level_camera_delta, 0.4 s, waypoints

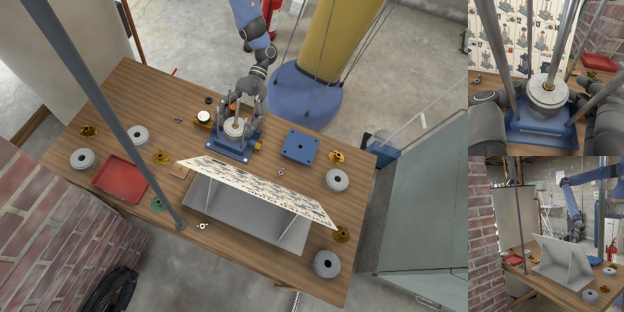R 55 801 479, -36 42 -84, -93 -10 35, 80, tips 0 -45 177, 15 67 178, -15 50 179. Base. Camera 900, 5 91 42, 100 -6 0

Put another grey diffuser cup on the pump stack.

R501501500500500500504t500497500i500503500m500502500 B500500500
